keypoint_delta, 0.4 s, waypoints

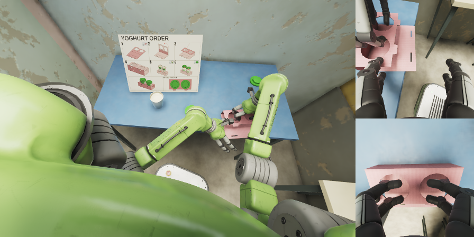R 342 635 323, 0 100 1, 100 0 8, 45, tips 18 -31 130, 18 30 130, -18 30 130, -18 -31 130. L 245 635 221, 71 71 -1, 3 -5 -100, 126, tips 18 74 147, 18 -74 146, -18 -74 146, -18 74 147. Base. Camera 684, 0 90 44, 100 0 0

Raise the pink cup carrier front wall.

R499508500497499501506499502t500500500i500500500m500500500r500500500 L500500500501500500500502500t500500500i500500500m500500501 B500500500
